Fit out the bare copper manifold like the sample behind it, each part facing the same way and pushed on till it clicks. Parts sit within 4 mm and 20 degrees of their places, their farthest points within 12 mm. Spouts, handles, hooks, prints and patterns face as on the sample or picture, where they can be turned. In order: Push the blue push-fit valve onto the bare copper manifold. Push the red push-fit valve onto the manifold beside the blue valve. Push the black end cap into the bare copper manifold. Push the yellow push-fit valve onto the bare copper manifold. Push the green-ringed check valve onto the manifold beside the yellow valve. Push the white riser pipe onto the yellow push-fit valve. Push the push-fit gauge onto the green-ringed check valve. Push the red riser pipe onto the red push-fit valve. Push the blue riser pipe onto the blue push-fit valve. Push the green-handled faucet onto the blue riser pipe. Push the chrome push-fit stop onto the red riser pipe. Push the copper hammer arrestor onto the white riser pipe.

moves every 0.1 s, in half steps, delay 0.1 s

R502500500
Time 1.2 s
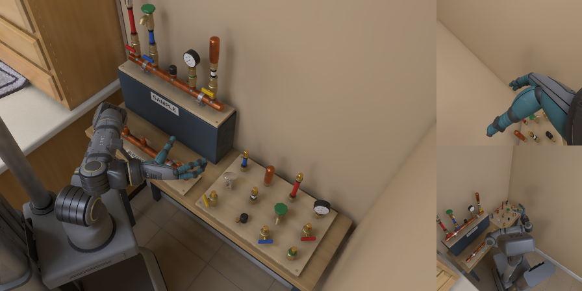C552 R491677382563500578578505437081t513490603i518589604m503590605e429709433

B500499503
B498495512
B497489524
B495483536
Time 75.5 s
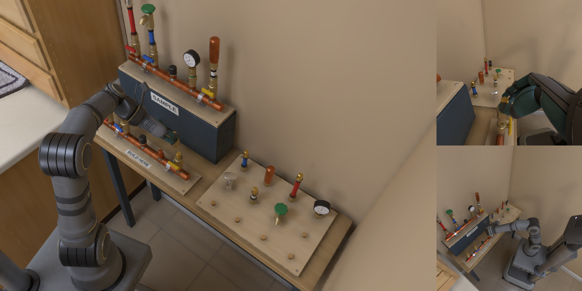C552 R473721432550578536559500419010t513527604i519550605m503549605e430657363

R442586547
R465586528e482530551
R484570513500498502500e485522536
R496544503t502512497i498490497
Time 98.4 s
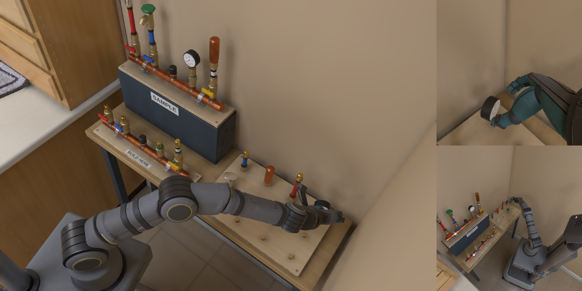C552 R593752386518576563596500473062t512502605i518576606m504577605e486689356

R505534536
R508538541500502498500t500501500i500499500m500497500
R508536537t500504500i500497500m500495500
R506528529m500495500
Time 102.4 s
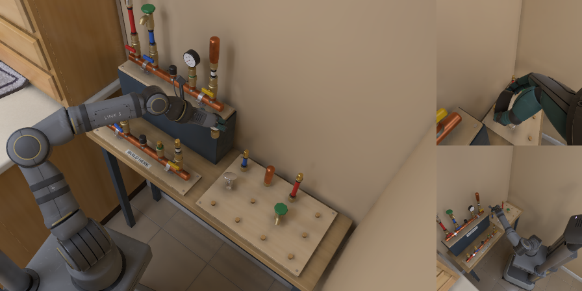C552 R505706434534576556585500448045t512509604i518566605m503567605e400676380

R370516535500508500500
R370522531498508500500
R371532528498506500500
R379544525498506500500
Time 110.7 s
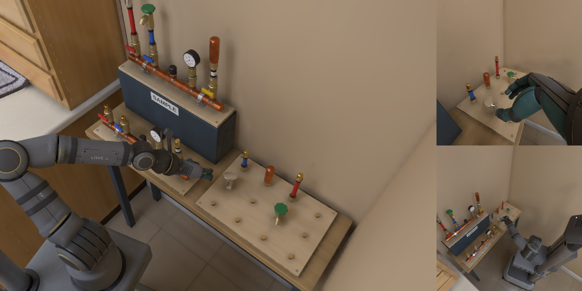C552 R502735408534575557585502447031t513518604i517561605m503561605e394672369

R627534470502494498500t500509498i500493499m500495499
R625530474t500499500i501500500m501500500
R622528479502496498500m500501500e648488496
R619528482504494497500i500504501e635504499
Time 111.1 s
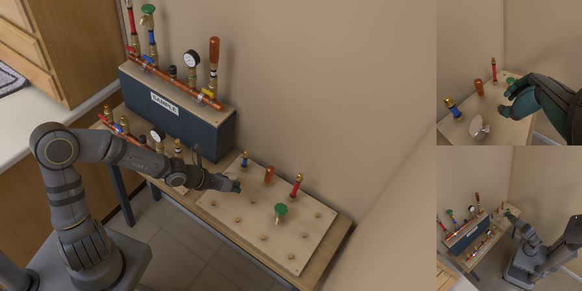C552 R523742402533574558586501450020t513524603i517556605m503557605e424660370

R617530484m500501500e626518499
R620534488502494500500e624528497
R625536491
R625540495502496500500
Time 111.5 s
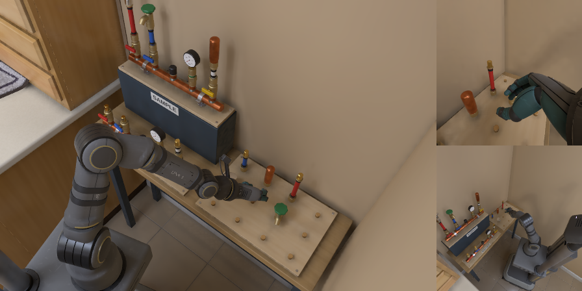C552 R543747399532574560588501452028t513519604i518560606m504559605e447662370

R624544499502496500500
R609544506
R587540515502498500500
R557530517
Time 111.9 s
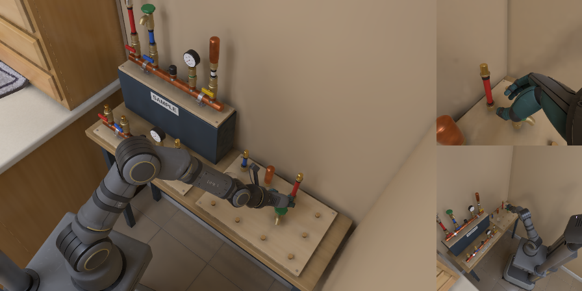C552 R566755399530573561589501455028t513519604i518560606m504559605e469674369

R529518512
hold
hold
hold
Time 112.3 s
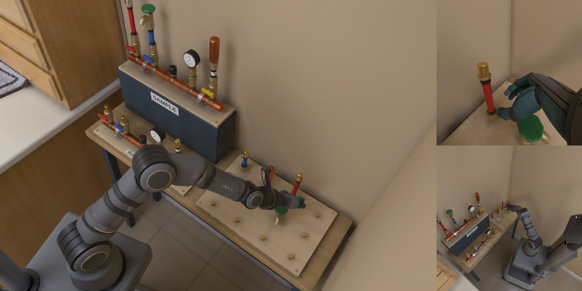C552 R571758401530573561589501455028t513519604i518560606m504559605e472677369

hold
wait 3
R502508512
R506520521
R511532533
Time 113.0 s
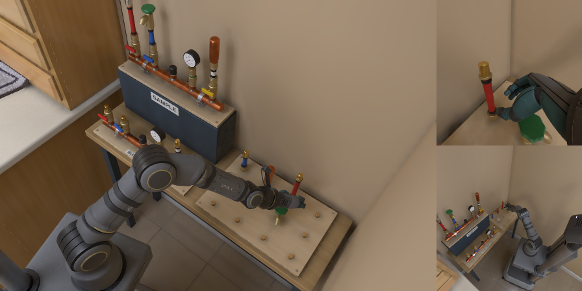C552 R572759402530573561589501455028t513519604i518560606m504559605e472678369

R513540536500498498500t500503500i500496500m500498500
R513536536t500505500i500494500m500495500
R512530528i500494500
R508518517t500504500i500494500m500495500
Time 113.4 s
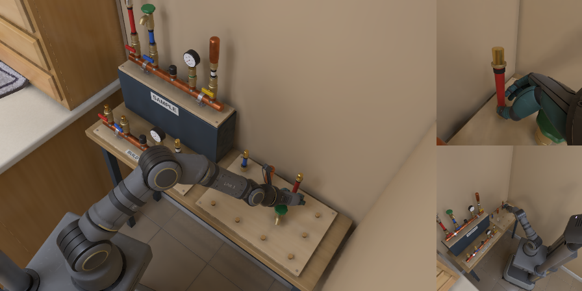C552 R574765408530573562590500456021t513522604i518555606m504556605e475684374

Rt500503500i500494500m500495500
Rt500503500i500494499m500495500
Rt500503500i500493499m500495500
Rt500499500i500499500m500495500
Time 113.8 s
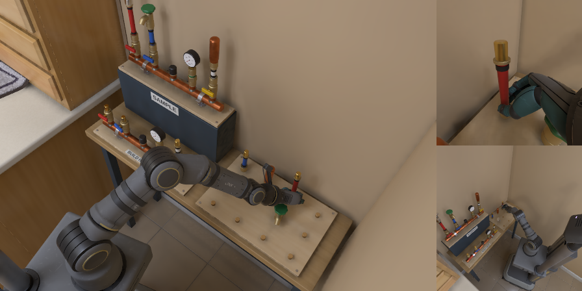C552 R575766409530573562590500456013t513525604i518550606m504551605e475687375

Rt500503499i500498499m500500499
Rt500509498i500495498m500499499
R500496500t501511497i500494497
R500476500m500498499
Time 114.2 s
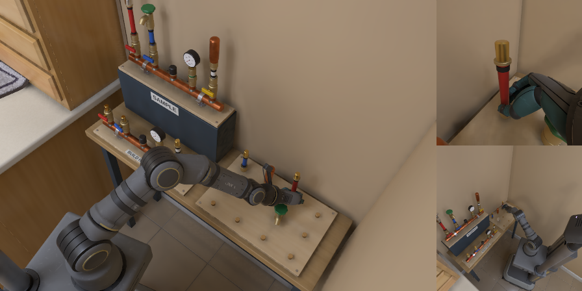C552 R575767409530573562590500456011t513526604i518548605m504550605e475687375

R498452500i499493498m500496499
R489418504
R474396511498498500500t501509498
R449390523498496500500t501511497i499492497m500496498
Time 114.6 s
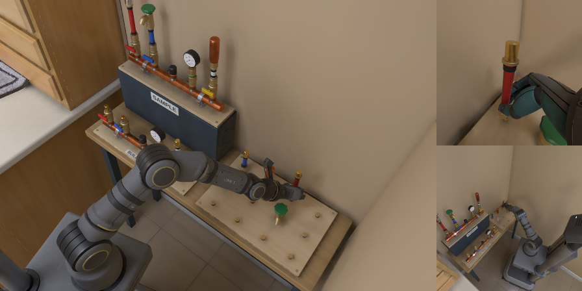C552 R574757409531573562590500456010t513526604i518548605m503550606e473683374

R427396531498494500500t501512497i499491497
R406412540500492502500t501513496m500496498
R395426544500492502500
R387440548500492502500
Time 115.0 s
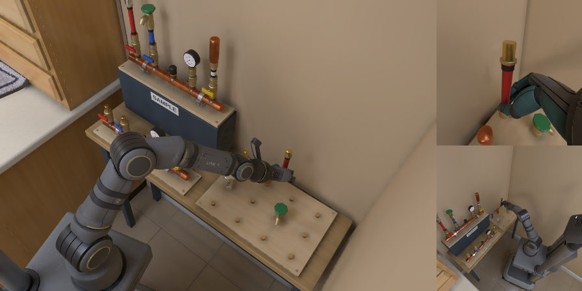C552 R558739416528573562591500460010t513526604i517548606m503549605e457667372

R382450551498494500500
R378458553498494500500
R376462554498492500500
R376468554498492500500
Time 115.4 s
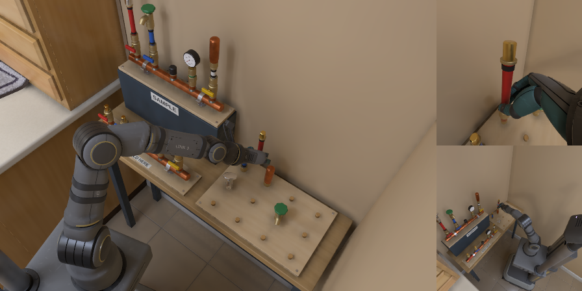C552 R537731425525574563593500463010t513526604i517548606m503549605e438662373

R376470554500492500500
R375474556500492500500e400498488
R375476556500492500500
R374478554498492500500
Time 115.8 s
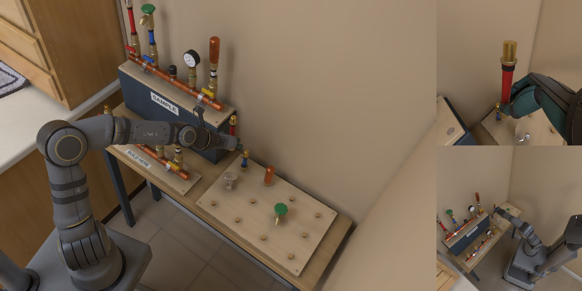C552 R518727433522574564595500468010t513526604i517548606m503549605e424661373

R374478554498492500500
R374480554498492500500
R374482554500490500500
R374484554500490500500
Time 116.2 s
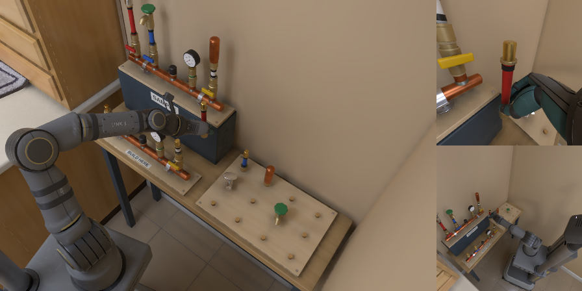C552 R493723444519575564596500473010t513526604i517548606m503549605e405664368

R374486554500492500500
R374488554498492500500
R374488554498492500500e456520483
R376490554498492502500e464520485
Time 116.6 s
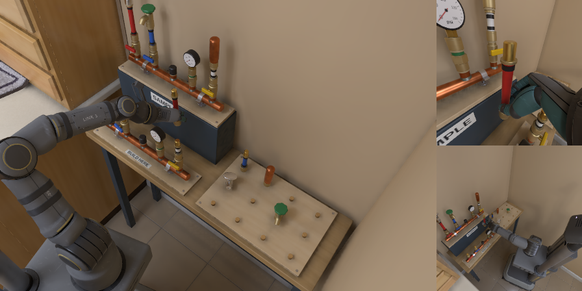C552 R474721452516575564597499477010t513526604i517548606m503549605e397668366

R376490554498492502500e467522490
R376494554500492500500e467526497
R374496554500492500500e468528502
R374498554500492500500e471532508
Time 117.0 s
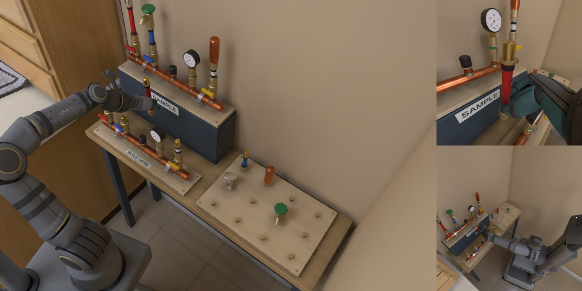C552 R452719462513575565598499481010t513526604i517548606m503549605e390672364

R374502554498492502500
R376506554498492500500
R378512553498492500500
R384526550500494500500
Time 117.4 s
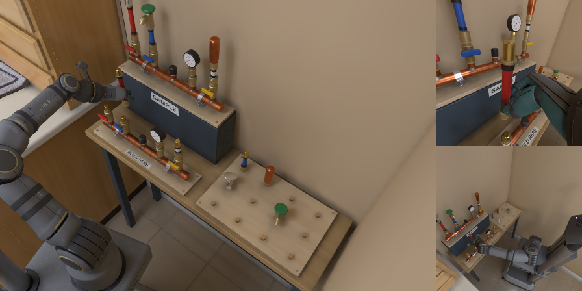C552 R429720472510576564599499486010t513526604i517548606m503549605e385678366

R395538546500494502500
R423548534
R455550521
R481536508
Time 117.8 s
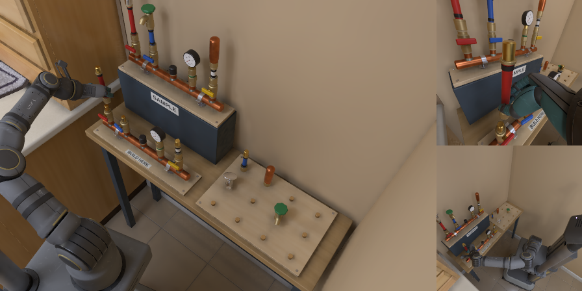C552 R412727479508576565599499488010t513526604i517548606m503549605e382686371

R495518503
R500504500
hold
hold
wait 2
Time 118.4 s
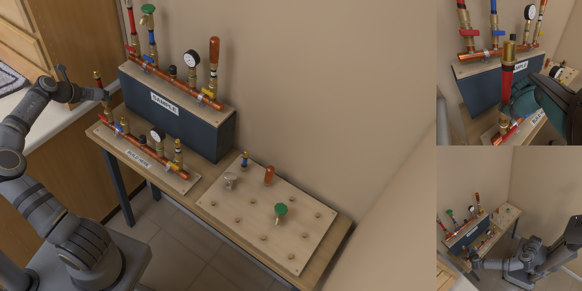C552 R410730480508576565599500489010t513526604i517548606m503549605e381689373

R504498499
hold
R504498499
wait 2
R502500500
R502506502498500500500
R501510504496500501500
R501512504
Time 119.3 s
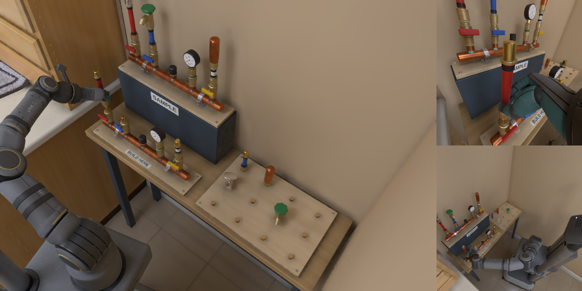C552 R410731480507576564599500489010t513526604i517548606m503549605e381689373

R502512502
R502512500
R502512500t500512496i500490496
R502514500
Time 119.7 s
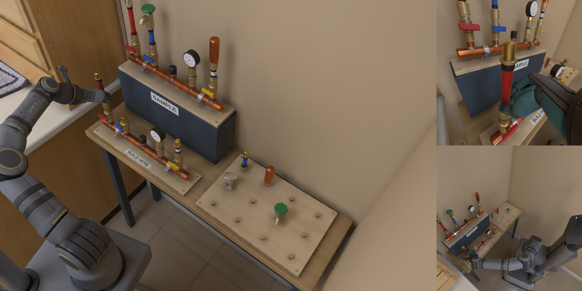C552 R410733481507577563599500489010t513526604i517548606m503549605e381690374

R502514500
R502514500
R502512500
R502512500
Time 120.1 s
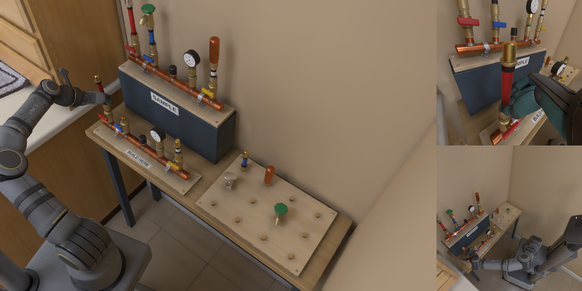C552 R410736481507577563599500489010t512526604i518548605m503549605e381691374

R502512500
R502510500
R502508500
hold
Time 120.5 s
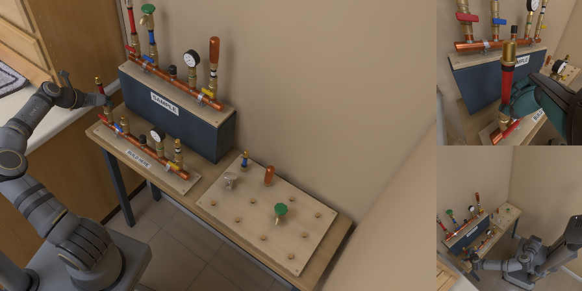C552 R410737480507577564599500489010t512526604i518548605m503549605e381692374

hold
hold
R502508502t502521491i499485493m501493496
R502512502t504534482i498476487m501488494
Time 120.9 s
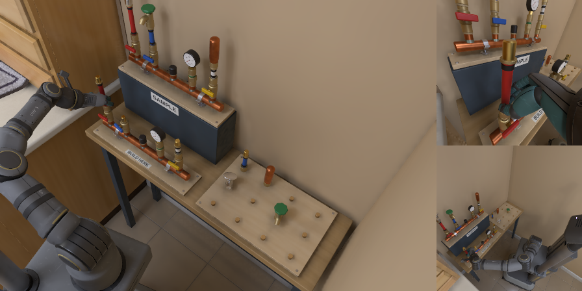C552 R410738480507577564599500489009t513527604i518548605m503549605e381692374

R502516502t506540475i498472483m501485492
R502520502
R502524502i497472482
R500526502498500500500
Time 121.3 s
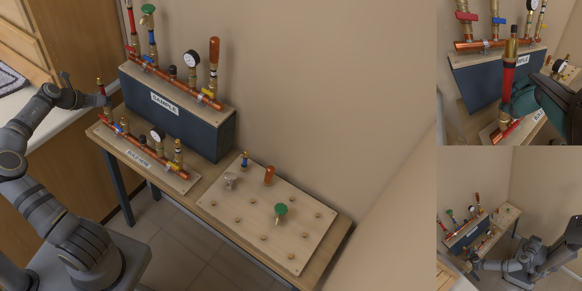C552 R410738480507576564599500489007t514528603i518547605m503549604e380692374

R500528500
R500530502
R502532502
R500536502
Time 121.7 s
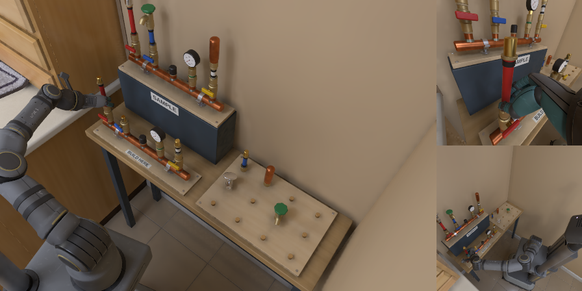C552 R410739480508576565599499489007t515529603i519547605m503549604e380692374

R500500502498500500500
hold
hold
hold
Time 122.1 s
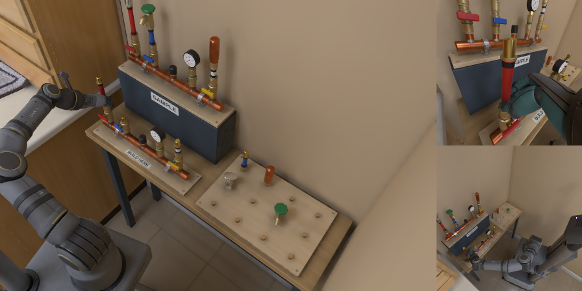C552 R410738481508576564599499489007t515529603i519547605m502549604e380692374

R504504501
hold
R502502500498500502500
R502498500
R502494500
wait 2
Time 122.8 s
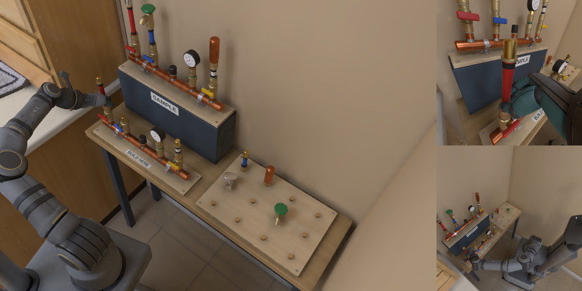C552 R410738481507577563599499489007t514529603i518547605m502549605e380692374

Rt506539475i497472483
R504494499
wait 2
R502496500t503522490i498485493m501492496
R502498500t501500500i501500500m500499500
Rt500499500i501501500m500501500
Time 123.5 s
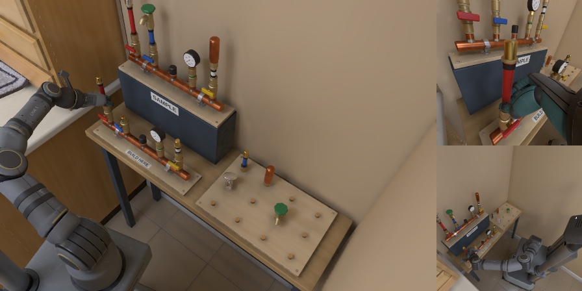C552 R410738481507577563599499489008t513528603i516548605m502549605e381692374

R502500498t501499500i502501500m500502500
Rt501499500i501501500m500502500
Ri500502500m500503500
Rt500496500i500507500m501505500
Ri499506500
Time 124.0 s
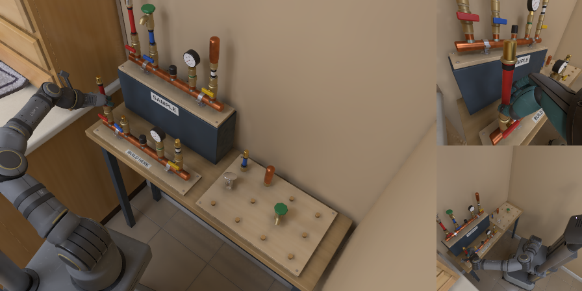C552 R410738481507577564599500489015t514525604i518551606m502552605e381691374

Rt499498500
R502502500
hold
hold
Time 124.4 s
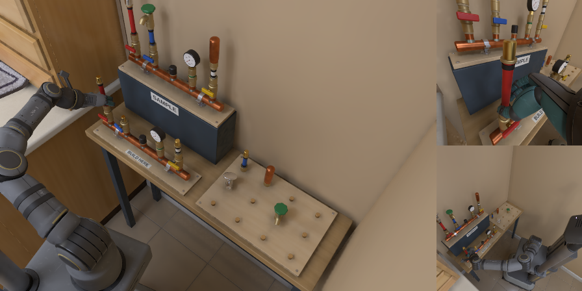C552 R410738481507577564599500489022t513522604i518556606m503556605e381691374

Rt500500501
hold
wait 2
R502478479t500497500i500503500m501504501
R504456458
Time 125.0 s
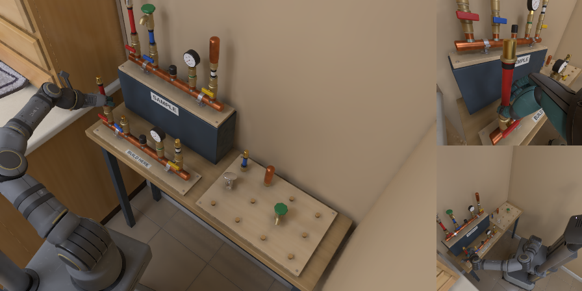C552 R410738480507577564599500489022t513522605i518556606m503556605e380692374

R526432439m500503500
R556424433500502500500
R590430439
R609442445
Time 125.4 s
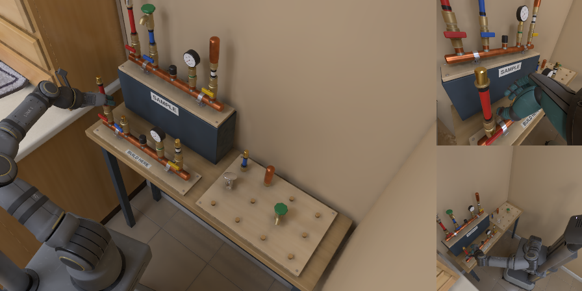C552 R418725469507577564599500489028t513519605i518559606m503560605e381680363

R623458452
R629470453
R634480454
R634488456502500500500
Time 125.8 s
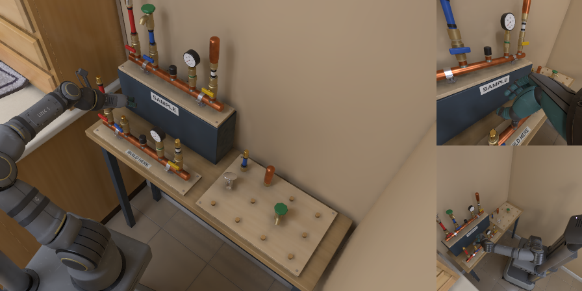C552 R436719462507577564599500489028t513519605i518559606m503560605e386673358

R634494456
R634500456
R634508454
R634514454502502500500
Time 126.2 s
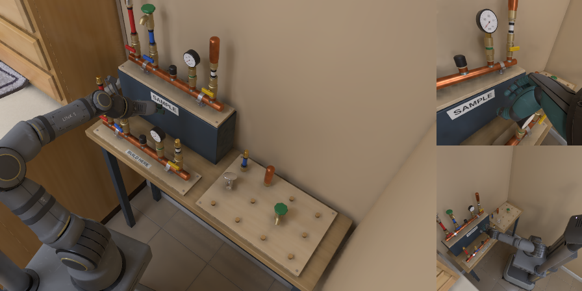C552 R462719453507576564599500489028t513519605i518559606m503560605e396665357

R633520452
R631524451
R629530451
R627534452502500500500
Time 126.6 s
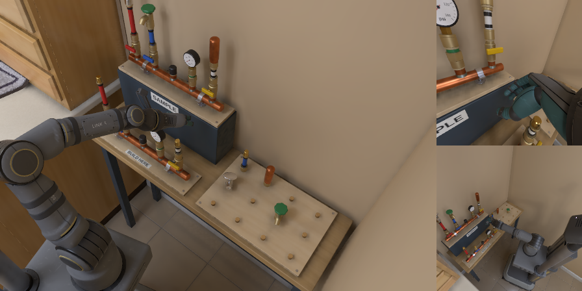C552 R482722445507576565599500489028t513519605i518559606m503560605e404661359

R625542450
R623546450
R619552451
R615556452502502500500
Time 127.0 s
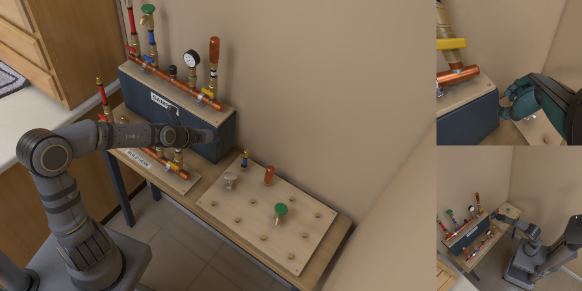C552 R503730437507575565599500489028t513519605i518559606m503560605e419658363

R613564454e597512533
R610572457e595526544
R601586467
R591596477
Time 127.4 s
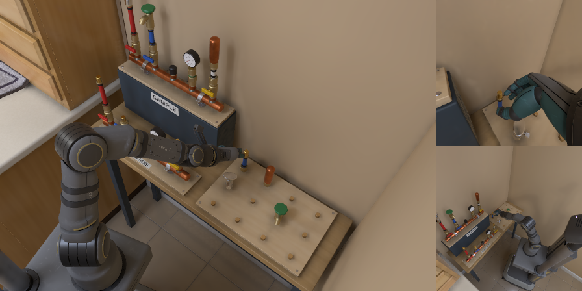C552 R522741430508575566599499488028t513519605i518559606m503560605e436659369

R568592494
R547580511
R523552514
hold
